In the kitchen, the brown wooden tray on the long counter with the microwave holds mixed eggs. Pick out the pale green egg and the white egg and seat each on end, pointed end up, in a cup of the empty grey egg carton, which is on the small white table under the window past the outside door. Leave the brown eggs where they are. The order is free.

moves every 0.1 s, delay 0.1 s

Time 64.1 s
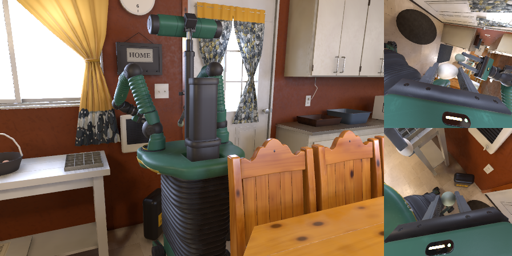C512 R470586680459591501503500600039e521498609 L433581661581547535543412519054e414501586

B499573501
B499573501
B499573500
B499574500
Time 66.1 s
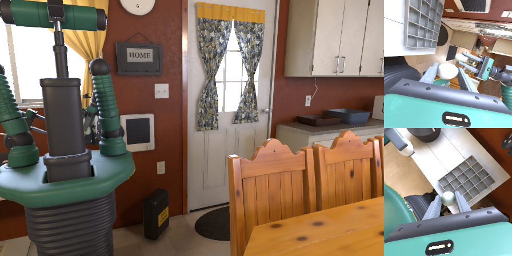C512 R336586620459591501503500600039e388498549 L299581601581547536543412519054e281501526

B500539500
B500535500
B499531500
B499528500
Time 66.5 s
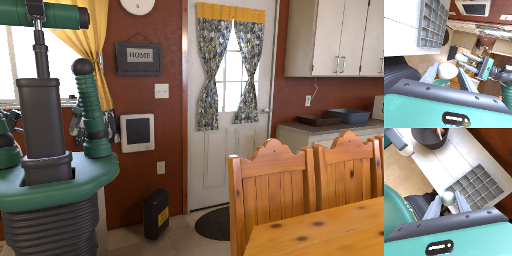C512 R321586613459591501503500600039e373498542 L284581594581547535543412519054e266501519

B500524500
B500520500
B500515501
B500511500
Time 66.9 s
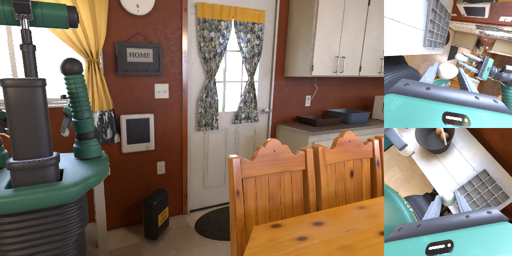C512 R312586609459591501503500600039e365498539 L275581590581547536543412519054e258501516

B500507500
B500504500
hold
hold
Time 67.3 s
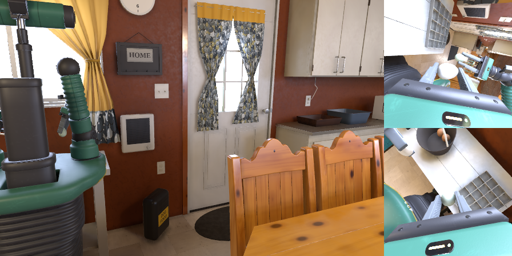C512 R311586609459591501503500600039e363498538 L274581589581547536543412519054e256501515

R502503505500502500500
R502507512500504499500
R502513521500506499500
R503518528500508498500
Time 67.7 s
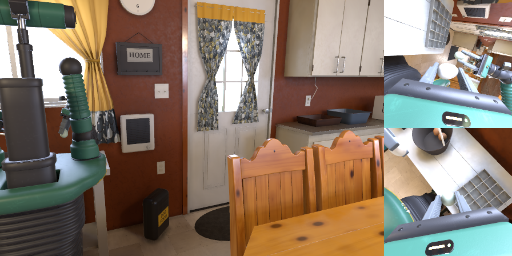C512 R311589614460592503508501600039e364497544 L274581589581547536543412519054e256501515

R505523535500510498500
R505526539500511497500
R505527541500512497500
R505528540501512497500
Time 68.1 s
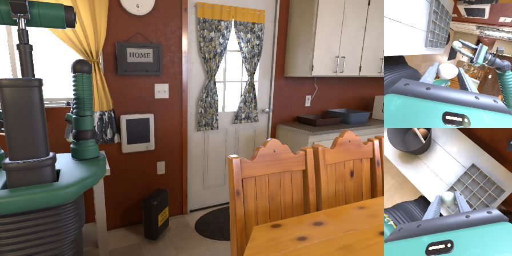C512 R313601630465593506523502597039e369499565 L274581590581547536543412519054e256501515

R504531535501510498500
R504534530501509498500
R504535524501507498500
R503533519501505498500
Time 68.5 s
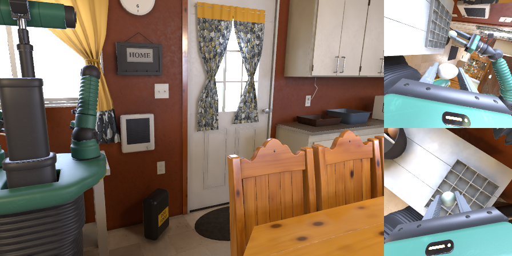C512 R315616643469595510535501594039e370505582 L274581590581547536543412519054e256501515

R502525513501504499500
R501516509
R502507504501501500500
R501501500
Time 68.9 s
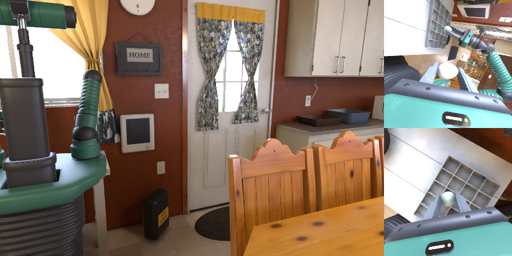C512 R315624648470595512538501592039e369509589 L274581590581547536543412519054e256501515

hold
hold
hold
hold
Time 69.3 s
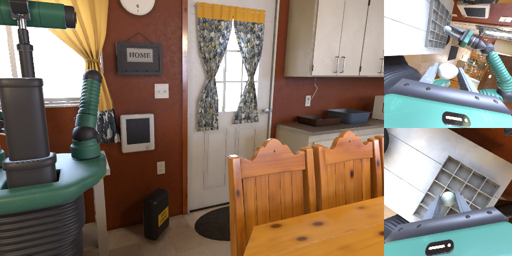C512 R315624648470595512538500592039e369509589 L274581590581547536543412519054e256501515

R500497499
R500496499
hold
hold
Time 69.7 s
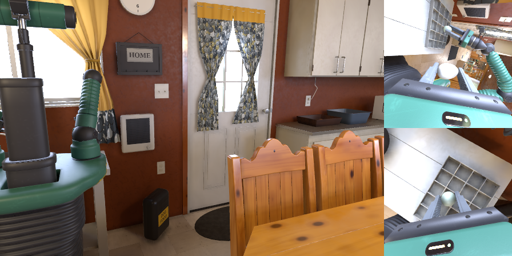C512 R315623647470595512538500592039e369509588 L274581590581547536543412519054e256501515

hold
R500503498
R499509497
R499516497
